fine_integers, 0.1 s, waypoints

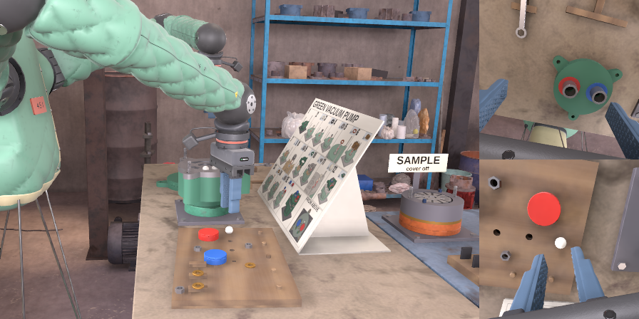R 609 -361 77, 0 0 -100, -34 94 0, 28. L 591 128 205, 0 0 -100, 6 -100 0, 110. Camera 508 -1324 389, 12 97 -22, 99 -11 3
60866,-36069,7731,5405,-30934,-31,2810,59061,12804,20476,31381,887,31,10993

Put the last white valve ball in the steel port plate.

60903,-36000,5750,5432,-30970,-47,2810,59048,12814,20488,31372,889,34,10993
